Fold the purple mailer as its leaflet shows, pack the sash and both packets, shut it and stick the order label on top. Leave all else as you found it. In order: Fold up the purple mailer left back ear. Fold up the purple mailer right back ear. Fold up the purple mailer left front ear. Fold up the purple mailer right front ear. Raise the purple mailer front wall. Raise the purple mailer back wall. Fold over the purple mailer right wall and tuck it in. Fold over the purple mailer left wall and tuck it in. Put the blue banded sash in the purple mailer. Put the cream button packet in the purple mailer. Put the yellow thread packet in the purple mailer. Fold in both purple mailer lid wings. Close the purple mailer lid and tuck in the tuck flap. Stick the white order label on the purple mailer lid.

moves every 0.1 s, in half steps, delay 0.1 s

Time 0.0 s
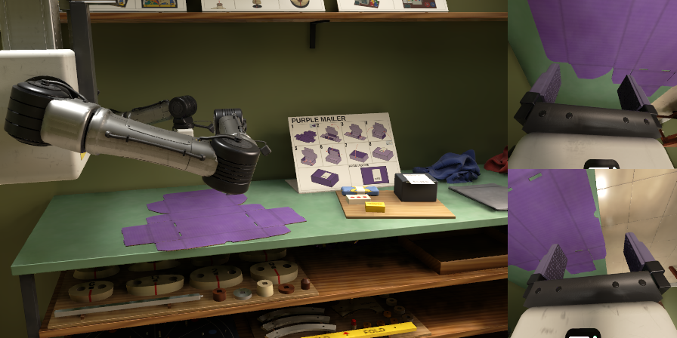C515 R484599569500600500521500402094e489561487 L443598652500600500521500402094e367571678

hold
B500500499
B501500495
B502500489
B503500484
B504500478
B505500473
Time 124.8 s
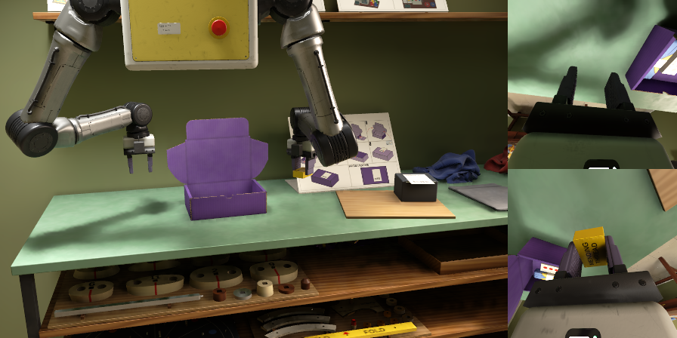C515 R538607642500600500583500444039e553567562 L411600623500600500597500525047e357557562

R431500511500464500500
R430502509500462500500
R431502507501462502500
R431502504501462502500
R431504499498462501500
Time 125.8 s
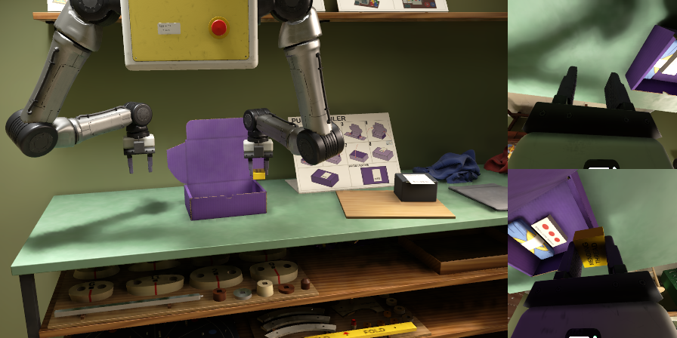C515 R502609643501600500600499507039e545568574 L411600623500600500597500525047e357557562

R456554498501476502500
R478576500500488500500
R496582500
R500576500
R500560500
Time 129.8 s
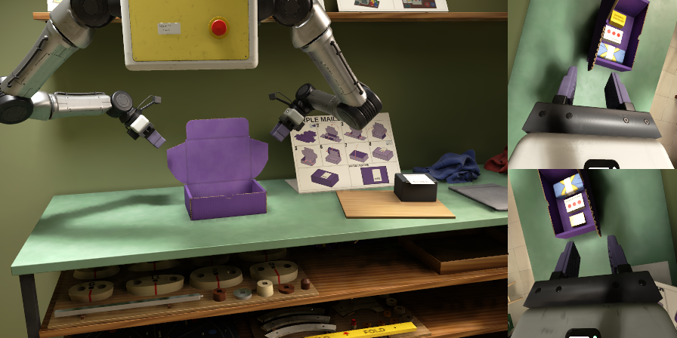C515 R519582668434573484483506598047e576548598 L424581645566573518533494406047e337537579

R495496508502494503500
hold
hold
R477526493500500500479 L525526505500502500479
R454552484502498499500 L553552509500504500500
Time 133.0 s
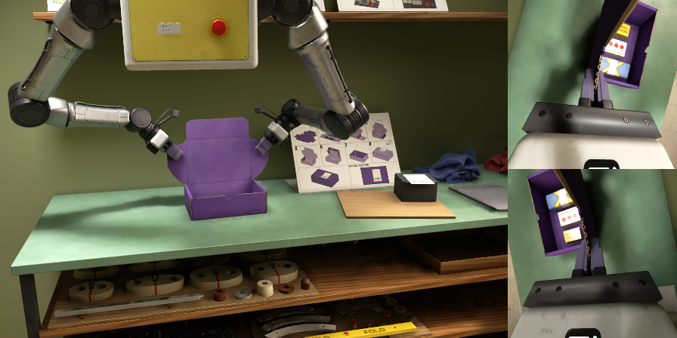C515 R505593665430571492492503600003e568555591 L438593647564572527542497409003e345544585

R500500493500540500500 L505502492500460500500
R499500491500542500500 L506502494500460500500
R499500491499542498500 L506502494500460500500
R499500491499540498500e486518449 L507502493500460500500
R497500492499540498500 L507502493500460500500
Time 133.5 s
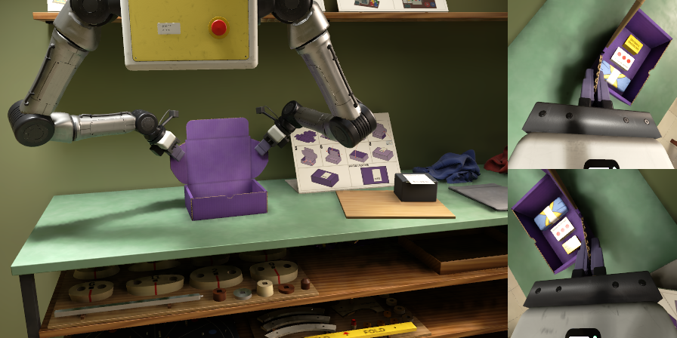C515 R505593663433572519529502596003e568559578 L440593645550572549571498430003e356555569

R496502491500540500500 L506502494500460500500
R497502492500540500500 L507502496500460500500
R496500493499538498500 L508500497500460500500
R496500493499538498500 L508500497500462500500
R494502494499540498500 L508502497500462500500
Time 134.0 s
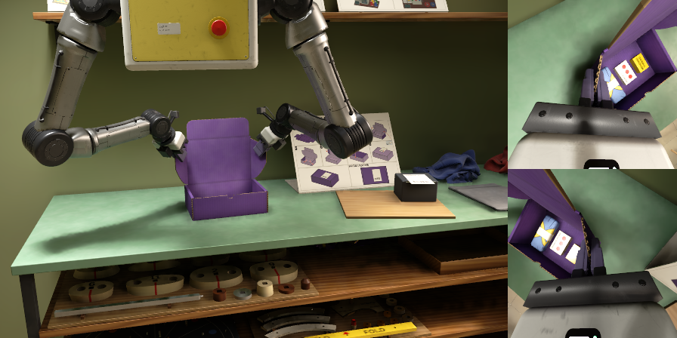C515 R504593661443572540558501581003e563563567 L441593644531572562590499457003e370564558

R494502494499540498500 L508502497500460500500
R494500494499540498500e426522455 L509502499500460500500
R494500494499540498500e418520457 L509502499500460500500
R492500495499540498500e414516462 L509502499500460500500
R492502495499538498500e415510467 L509502499498462501500
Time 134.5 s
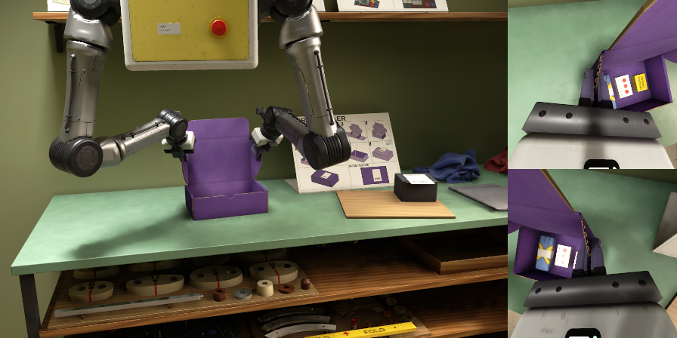C515 R502593659462572558584500555003e546568555 L444593644506572569600499492003e391569547

R493500497499538498500 L510502501498462501500
R493500497499540498500 L510502501498462501500
R492500498500540500500 L510502501500460500500
R492500498500540500500 L508502502500460500500e570496502
R494500499500530500500 L507502503497470499500
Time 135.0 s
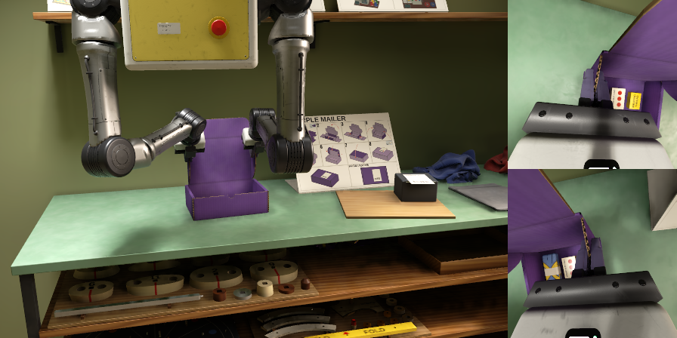C515 R500593658486572568598500521003e521570547 L446593644481572566596500528003e413570544

L504500502497486499500
R500500500500504500500
hold
hold
R500500500500500500540 L500502500500500500540
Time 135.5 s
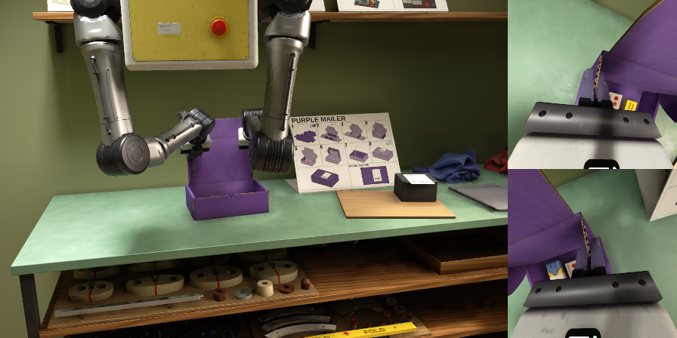C515 R499593658495573569600500508003e511569545 L447593644472572563591500541003e420569545

R500500500500500500540 L500502500500500500540
R500500500500500500540 L500502500500500500540
R500500500500500500540 L498502501499500498540
R497500499500500500534 L500500500499500498536
hold
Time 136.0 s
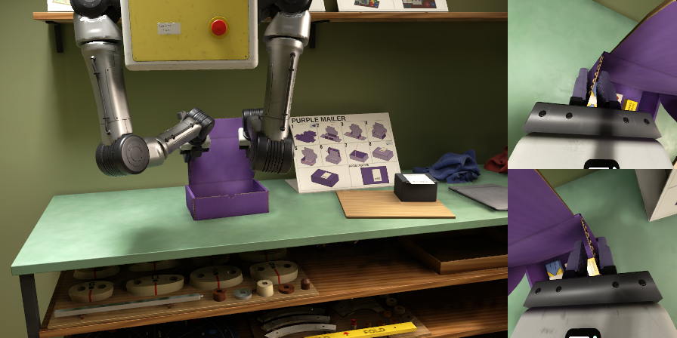C515 R499593658495573569600499508026e512569545 L447594644472573563591500541023e419569545

hold
R500500500
hold
R508492495500488500500 L497492492500512500500
R517482489500472500500 L491482482500528500500
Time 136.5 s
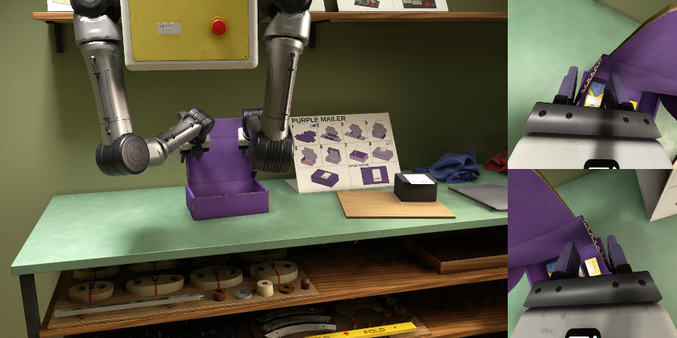C515 R499593658494573569600500509046e512569545 L447593644473573563592500540046e419569545

R522476483498464501500 L488476474500538500500
R522474483499462503500 L487474475502538499500
R522474486501460502500 L485474476502538499500
R524474485500460500500 L487476475500540500500e412494497
R522478486498460501500 L489478479500540500500e409492506
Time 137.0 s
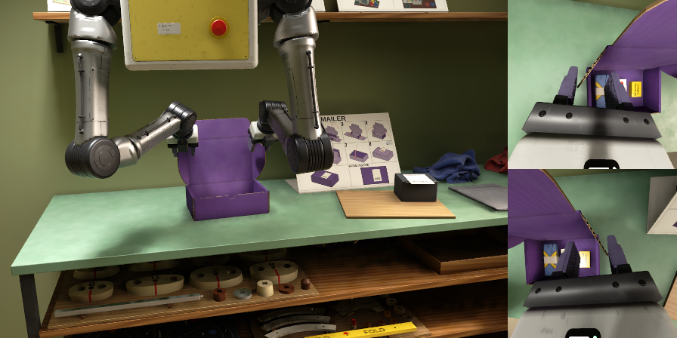C515 R506586653470573562590500544046e542568548 L443586637498573569600499503046e398568540

R521482491499462503500 L485482484499538498500e410488512
R522486500501462502500 L483488492499538498500e409484521
R520492506501462502500 L480492499502538499500
R519498514498460501500 L477496505502538499500
R516500518498460501500e561476551 L477500508499538498500
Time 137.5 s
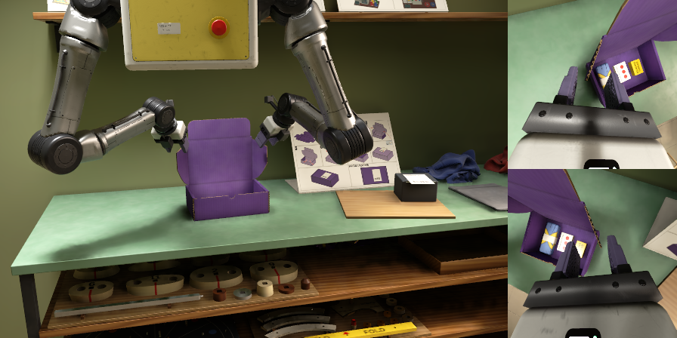C515 R510583653451572549571501570046e561563554 L439583634520572566596499472046e378565543

R517500520499462503500 L475502509499538498500
R516502518499462503500 L475502509500538500500
R518502517500462500500 L477502508500540500500
R519502519500462500500 L477502508501540497500
R516502518500462500500 L477504508501540497500
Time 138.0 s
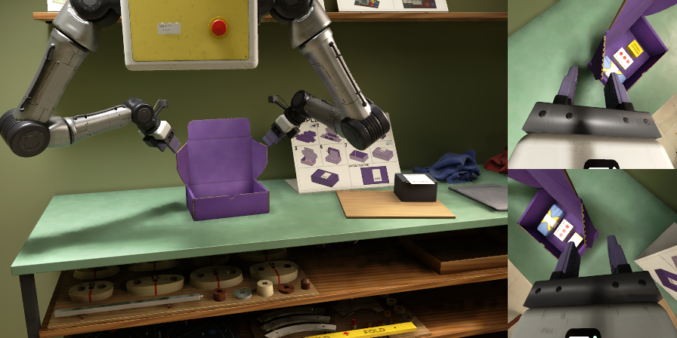C515 R515584658436572526539502592046e576555571 L433584637545572553578498437046e350552558

R515504516498460501500 L479506509500540500500
R509510518498460501500 L483510514500538500500
R504516521501462502500 L487516518499538498500
R498524523501462502500 L491522520499538498500
R495526522498462501500 L493526523499540498500
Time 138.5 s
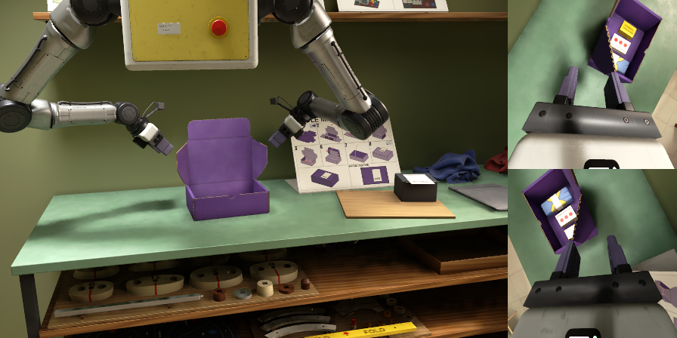C515 R517586663430571504507502600046e577552583 L429587640560572536554498416046e339541570

R491526523498462501500 L497528525499540498500
R485528521500462500500 L502528525502538499500
R466522510500472504500 L526520522501528494500
R444514493498486508500 L553512520502516492500
R430508483498494511500 L571506518502506489500
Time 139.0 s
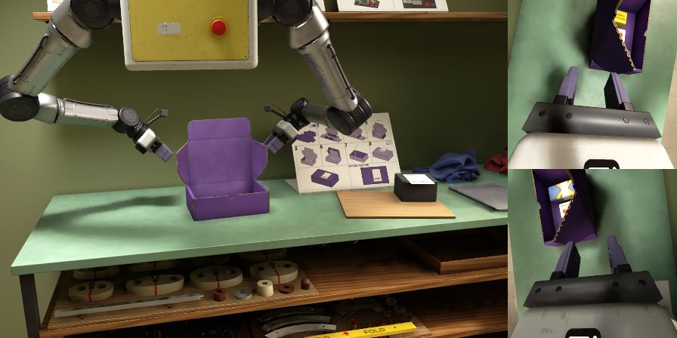C515 R511593667430569482477502597046e570552598 L431593647570569517526497403046e339537586

R429504482498500511500 L575504516504500488500
R425502484496502512500 L573502517504498488500
R427504483496500512500 L573504517502500489500
R448504486498500508500 L551502513502500492500
L520500506
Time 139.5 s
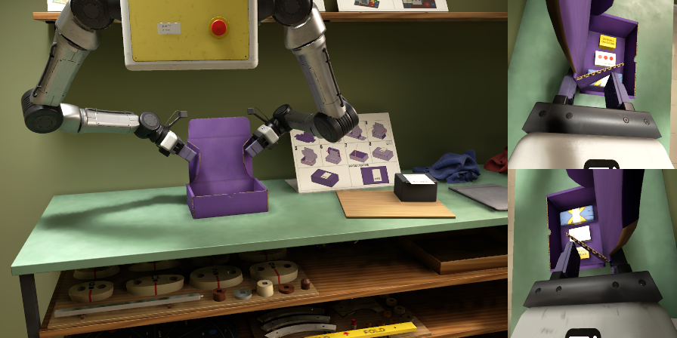C515 R493594663424561478475503597046e560557598 L450594651577561517524497403046e352546593

hold
hold
R498500501500500500460 L500500500500500500490
R498500501500500500460 L500500500500500500490
R498500501500500500460 L500500500500500500490
L500500500500498500460
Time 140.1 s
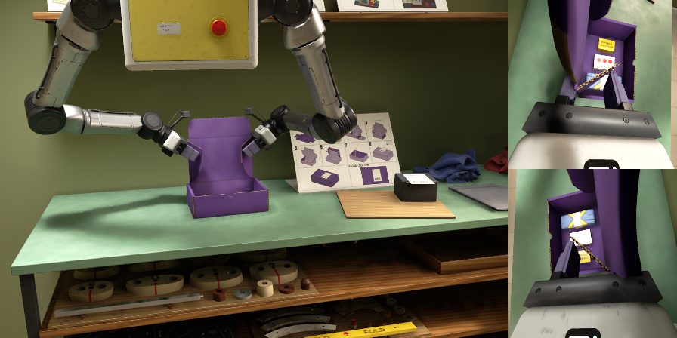C515 R492594662423560479475502597043e559558597 L451594652578560517524497403039e353547593

R500500500500500500490 L502500499500500500490
R500500500500500500490 L500500500500500500490
R500500500499502498490 L501500502500500500490
R500500500499502498492
R500500500499500498490 L500500500500500500490
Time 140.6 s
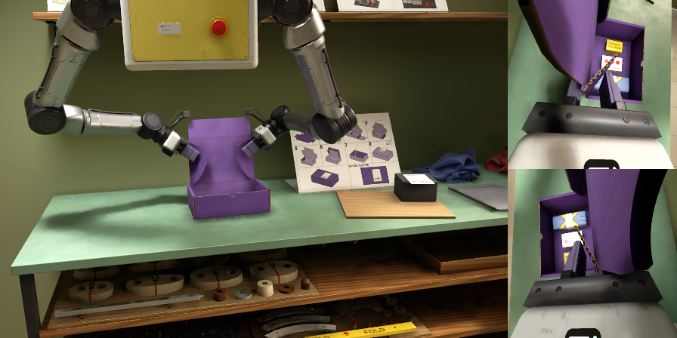C515 R492594662423560479476502597029e559558597 L451594651578560517524497403028e353547593

R500500500500500500490 L500500500500500500490
R500500500500500500490 L500500500500498500490
R499500498500500500490 L500500500500498500490
R500500500499500498490 L500500500500500500474
R500500500497500499490
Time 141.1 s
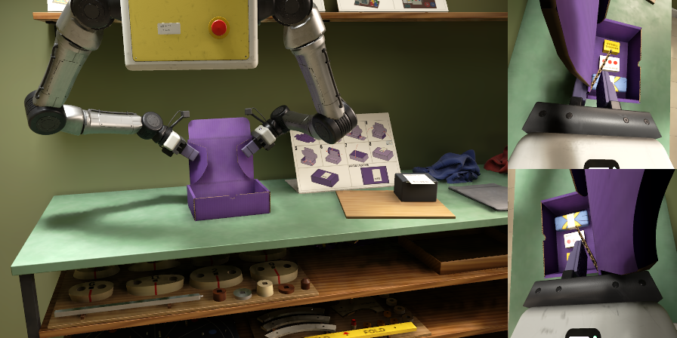C515 R492594662423560479475502597019e559558597 L451594651578560518524497403019e353547593

R500500500497500499491
R500500500500500500492
R500498500500500500493 L500500500
R500498500499502498494
R501500502499502498495
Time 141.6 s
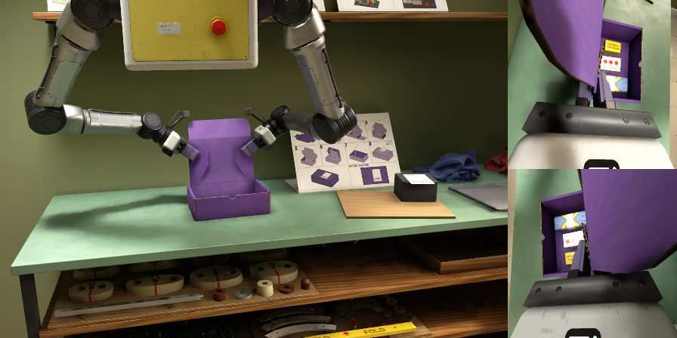C515 R492594662423560479474502597010e559558597 L451594651578560517523497403007e354547593

R501500502497502499495
hold
R500500500
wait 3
R500500500500504500540 L498502501503498501540
L498502501503498501540
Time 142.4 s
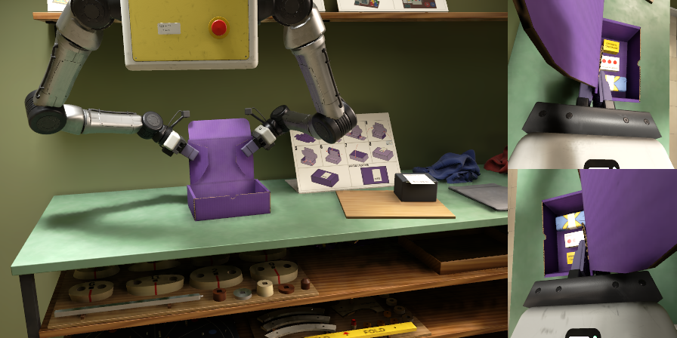C515 R492594662423560478474502597009e559558597 L451594651578560516523496403007e354547594

L498502501503496501540
L498502501500496500540
L500500500500498500538
hold
hold
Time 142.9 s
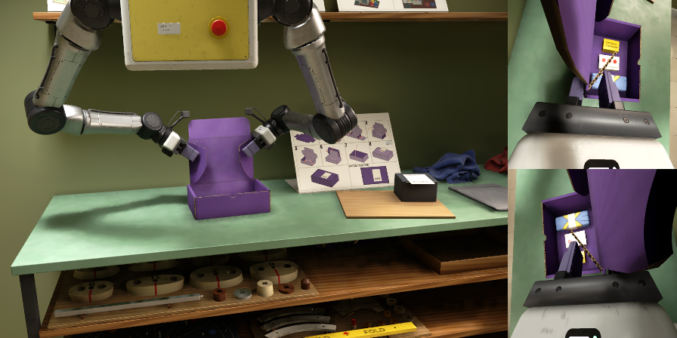C515 R492594662423560479476502597046e559558597 L451594651578560517524497403034e353547593

hold
hold
hold
R512498504501498497500 L488498496499500503500
R545492514501498490500 L454492487497498509500
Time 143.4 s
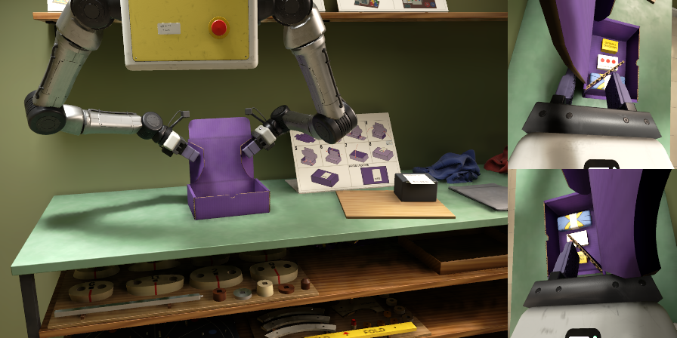C515 R492594662423560479476502597049e559558597 L451594651578560518524497403050e353547593

R572486523502498485500 L424488475491494515500
R583478525501496480500 L418490465484490515500
R572468520504496476500 L434500457479484511500
R548446512508498471500e535472513 L463512453476476503500
R521430503510498467500 L486520452475472497500
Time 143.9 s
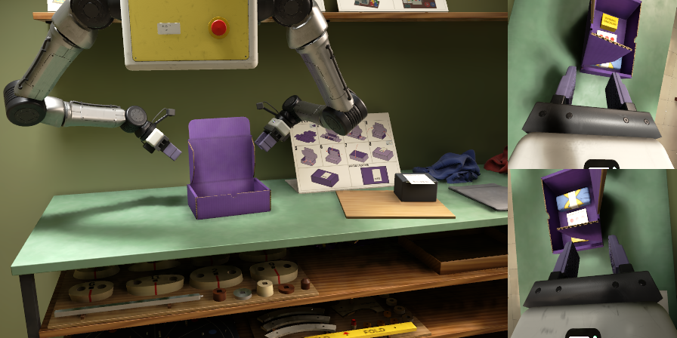C515 R508589667433571479473504596049e568551601 L435592644569570516532490406050e342540586

R503422498512498466500 L496524453475472495500
R496418498512498466500 L498524456475472495500
R492416495512500466500 L498524456473470496500
R484420494511500465500 L499522458473470496500
R469428492511498465500e498458560 L501522461475472495500
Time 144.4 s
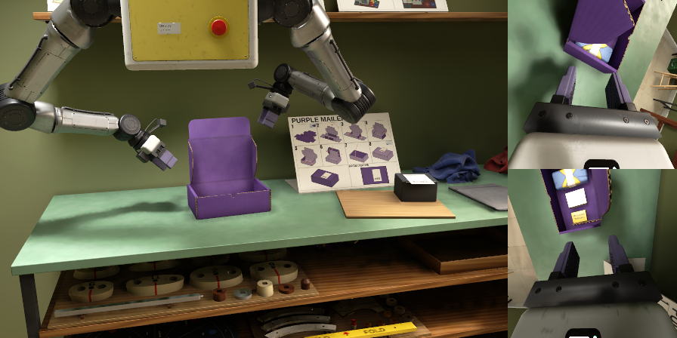C515 R510568667458590487474502596049e574544607 L433598632568571517554467423050e340542575

R446442490510498467500e491448575 L505522471474472493500
R425466486506498472500e474448581 L512520478474472493500
R407486484503498475500e452452585 L515518483474472493500
R398496482500498478500e438452585 L517518489474472493500
R399500484501500480500e427450582 L519516497474472493500
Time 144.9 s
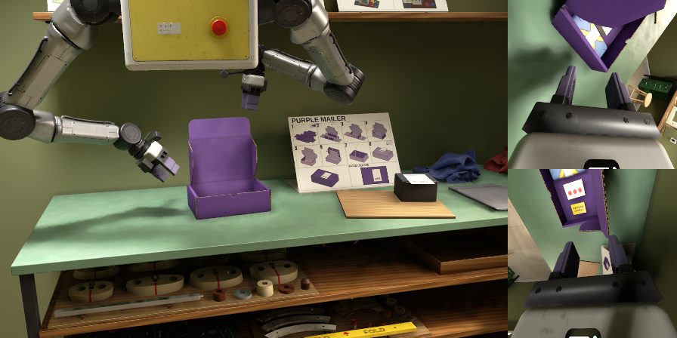C515 R494556664486599494473502596049e568532626 L435604624568571518569448449050e344546566

R401500483501500480500e418446579 L522516498474472493500
R417500485501500483500e423448566 L522516498474472493500
R452498492 L522514498474472493500
R487500499499500498500 L525514498474472493500
L527516497473472491500
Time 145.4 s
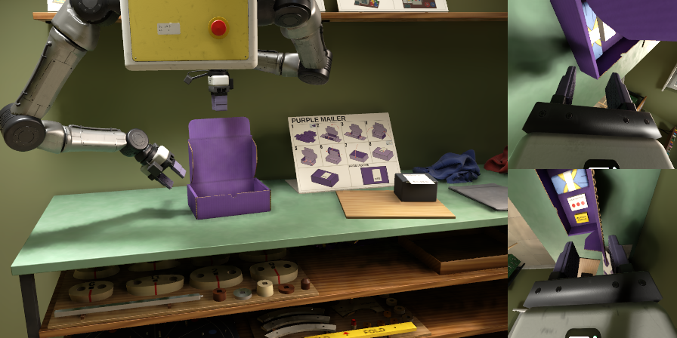C515 R472556660502600496473505596049e550520643 L440608623568571519573434483050e352553561

R502500499 L524516497473472491500
L521516499474472493500
L518514498478476495500
hold
L503500501497496499500
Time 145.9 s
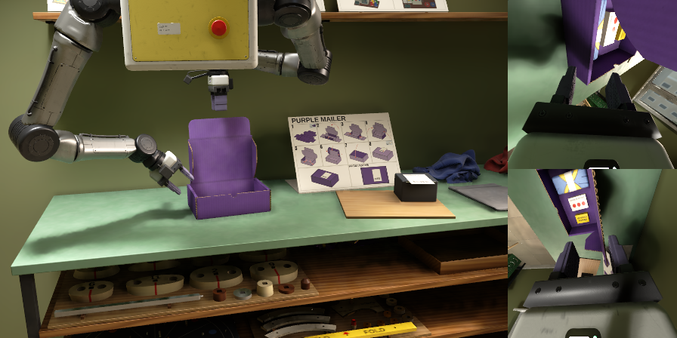C515 R472556659502600495473505596049e550520643 L447612623568571519568429517050e361559556

hold
L502500499
hold
R498502501500500500475 L500500500500500500464
R497514514489498498500 L504504509
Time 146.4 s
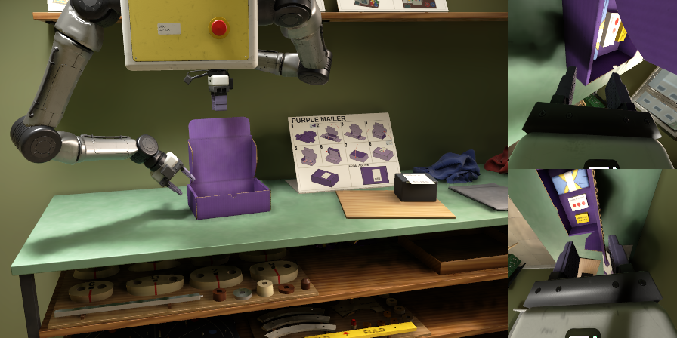C515 R472556660502600495473505596049e550520643 L447612623568571519568429519050e362560556

R495532529477494493500 L510510520500496500500
R498550527477496493500 L513516520
R501566509488498496500 L512520511
R503574491 L508524502
R504574483500500500500 L504526500
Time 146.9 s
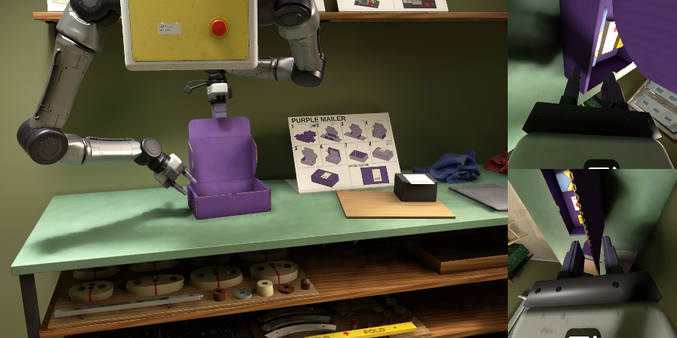C515 R472566664506598481471520594027e545523643 L449615626568571520568429520031e365562558

R503550491 L501526502
L500524500
L500516500
R500500500
hold
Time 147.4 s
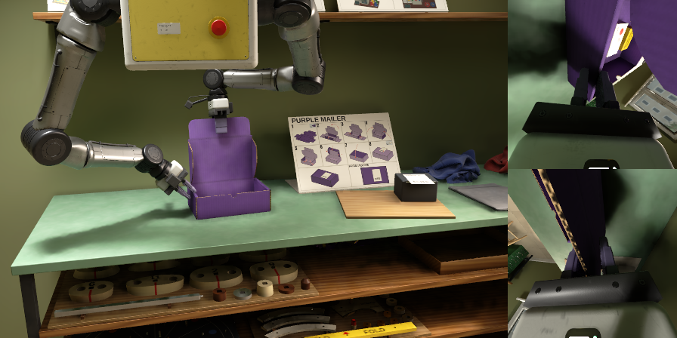C515 R472576662506598481471520594024e545527640 L450620626569570521567428520017e367562559

hold
R500498500500500500476
hold
hold
hold
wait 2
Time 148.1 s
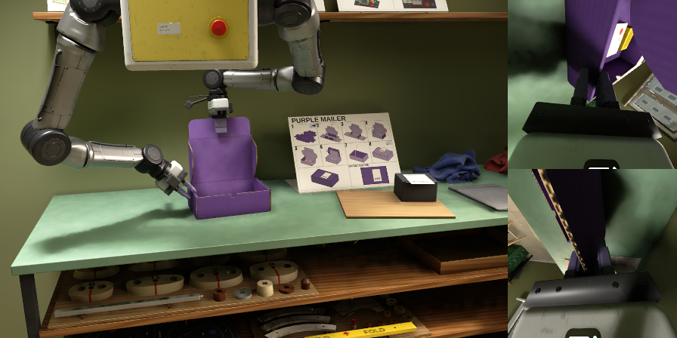C515 R472576662506598481471520594013e545527640 L450620626569569521566428520017e367562559

hold
hold
hold
R500500504512500504500
R498502508527500509500
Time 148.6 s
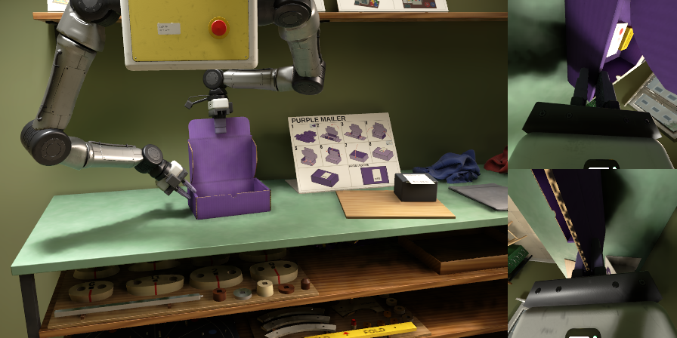C515 R472576662505599485471516594003e546527640 L450620626569569521566428520017e367562559

R498504511535500511500
R497504514538500511500
R496504517538500511500
R496506517539500513500
R496508517541500512500
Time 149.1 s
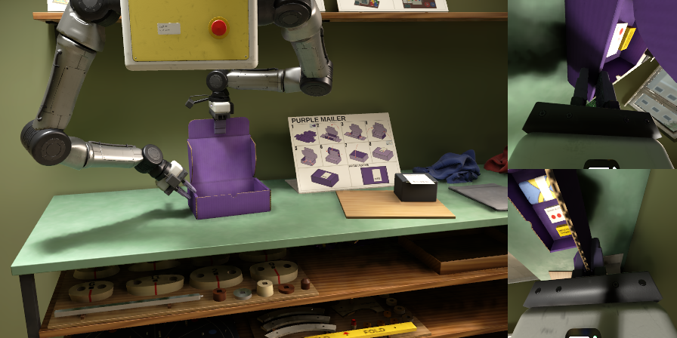C515 R471577665496599513471486595003e551528638 L450620626569569521566428520017e367562559

R496510517541500512500
R496510519541500512500
R496512517540500510500
R496514517538500511500
R497514514538500511500
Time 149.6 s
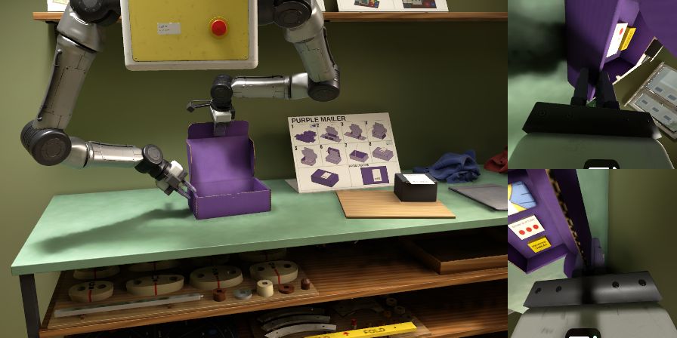C515 R470578669486587547474451583003e556532633 L450620626569569521566428520017e367562559

R497516514538500511500
R499516513538500511500
R499516513537500510500e505524475
R498516511537500510500e503524475
R498516511537500510500e499528472
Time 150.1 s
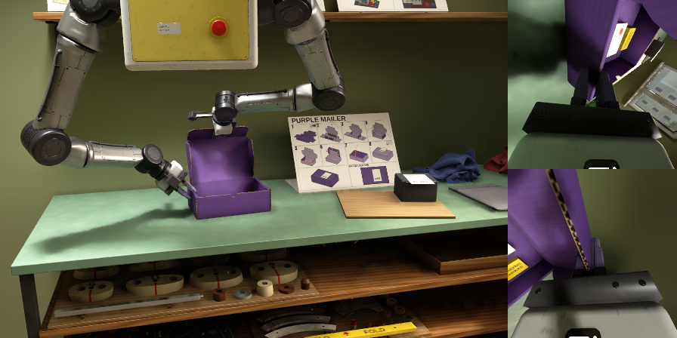C515 R469581673476561576482421558003e559539625 L450620626569569521566428520016e367562559

R499518510537500510500e497530469
R499518510537500510500e495530470
R500516507535502511500e491528470
R500516504534502509500
R502514503536502508500
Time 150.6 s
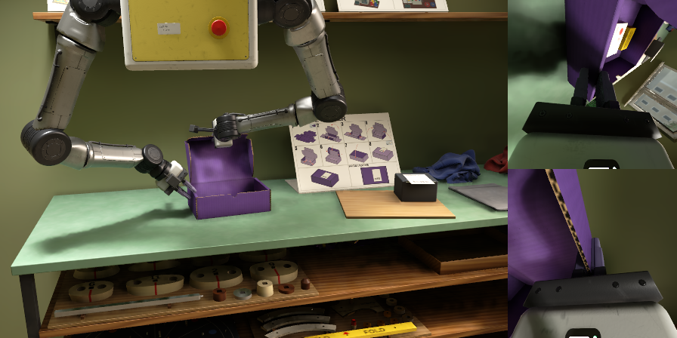C515 R468583675472532590491405531003e558545619 L450620626569569521566428520017e367562559

R502514503537502510500
R503514501534502509500
R502510499523502507500
hold
hold
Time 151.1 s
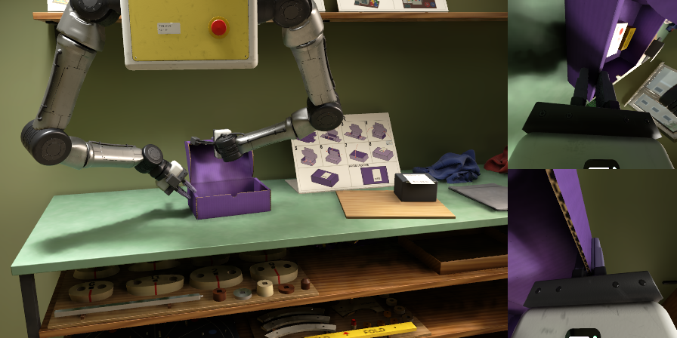C515 R468585676470503595499400503003e555551613 L450620626569569521566428520017e367562559

R503506498499502498540
R503506498499502498540
R502506499499502498540
R503504501500502500540
R501502502500500500540
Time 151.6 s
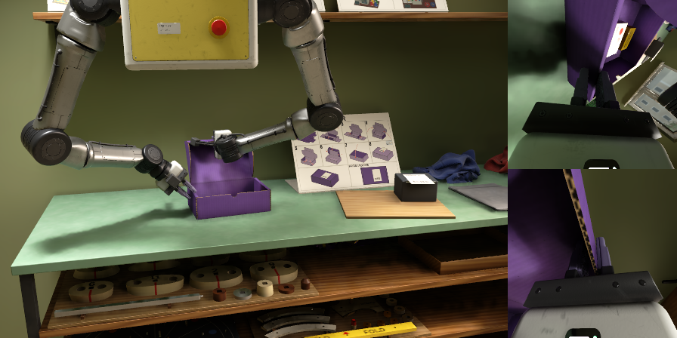C515 R468585676471503596499400503021e554551613 L450620626569569521566428520017e367562559

R501506497499500498535
R501506497
hold
hold
hold
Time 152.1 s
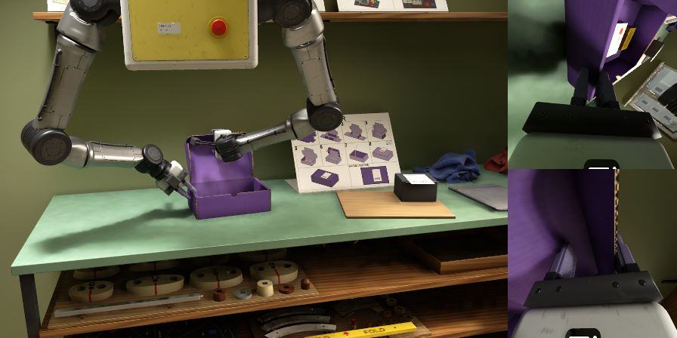C515 R468585676471503596499400503059e554551613 L450620626569569521566428520017e367562559

R502504496
R508494476488500496500e521492499
R516480451473500491500e542486495
R519468438465500489500e550482492 L499512498
R520466435462500489500e545482492
R518460436463500490500e537480498
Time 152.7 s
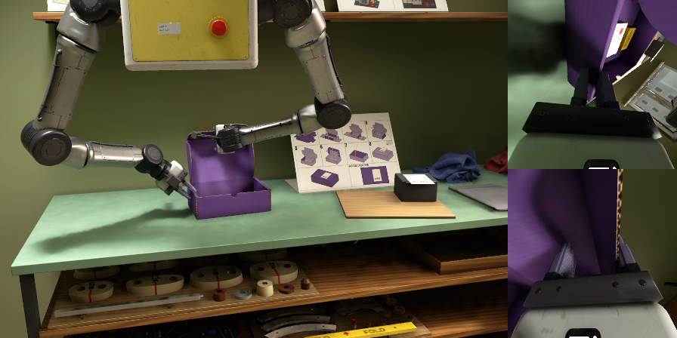C515 R471580666472523593493403522060e564548611 L450620626569569521566428520016e367562559

R518454436465500489500e530480502
R518450439464500488500e523480507
R517452441462500489500e515482512
R508460461463500490500e501482523
R499470487465500489500
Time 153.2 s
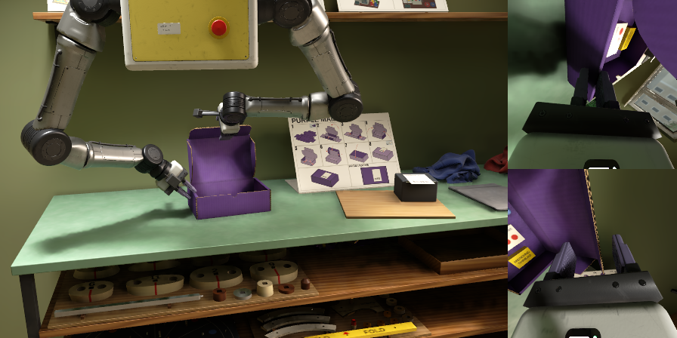C515 R476570651475553581484415550060e569544613 L450620626569569521566428520016e367562559

R489480509464500488500
R486486523462500489500
R485490529462500489500
R485490529465500489500
R484488527465500489500
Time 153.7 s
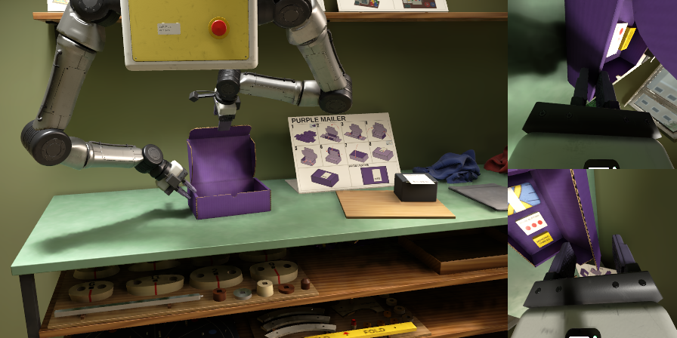C515 R473564653483581556476441577060e561538625 L450620626569569521566428520017e367562559

R484490527463500490500
R481494534463500490500
R477498538462500489500
R471510547464500488500
R466522558465500489500
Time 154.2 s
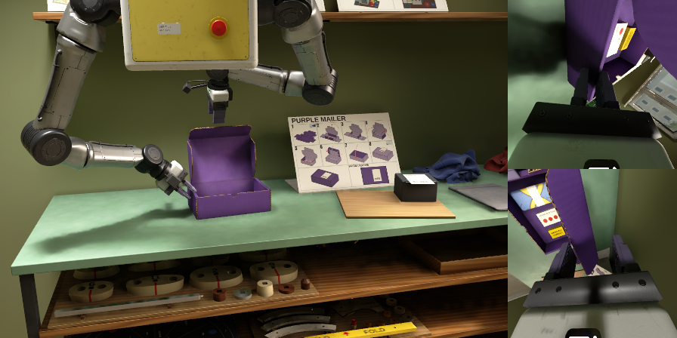C515 R468563661491595529472470591060e552534633 L450620626569569521566428520017e367562559

R462542563466500491500
R461560558469500492500
R475582528480500494500
R495594492
R515572453499500498500
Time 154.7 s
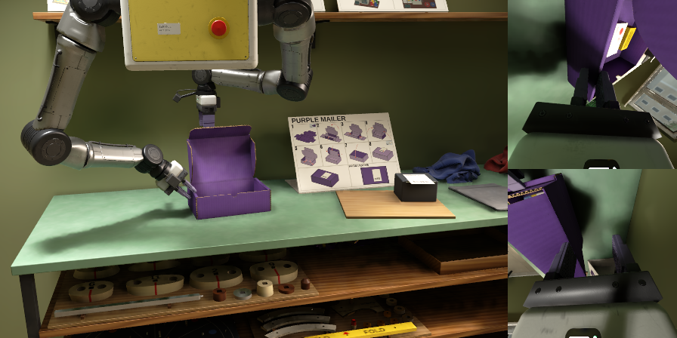C515 R459578674500600500470500595060e533535638 L450620626569569521566428520017e367562559

R525530427
R527510416
R526516414
R526530414
R526542414
